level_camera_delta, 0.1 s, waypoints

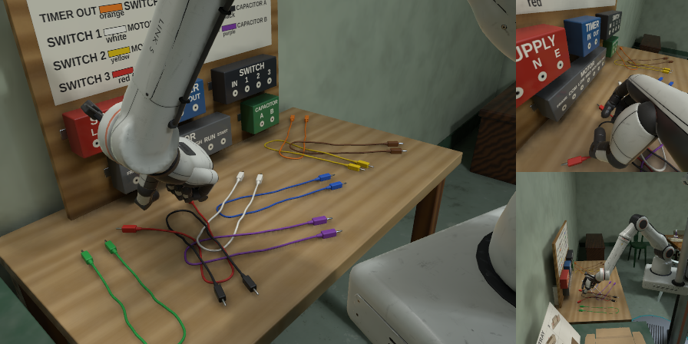R -203 438 720, -40 87 30, 60 -1 80, 10, tips 24 44 154, 25 90 156, 9 62 105, -14 57 94, -30 55 85. Base. Camera 497, -2 48 88, 100 4 0

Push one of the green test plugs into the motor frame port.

R537501526499540498499t500500500i500499500m500500500r500500500l500500500 B500500500
